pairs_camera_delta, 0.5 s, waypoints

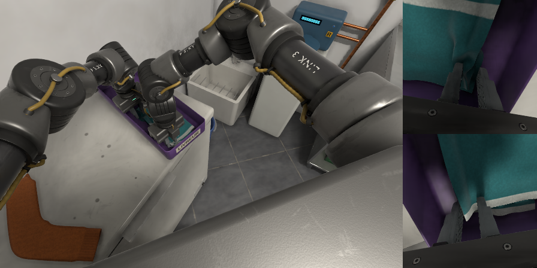R -111 26 714, 0 54 84, 69 -60 39, 22. L -248 -85 783, 3 48 88, -69 64 -33, 22. Base. Camera 1491, 0 -54 -84

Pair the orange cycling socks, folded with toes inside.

R: position x=+0 y=-25 z=-38 | L: position x=+0 y=-25 z=-39 rotation rx=+0.1 ry=+0.0 rz=+0.1 | base forward=+0 left=+0 turn_left=+0.0
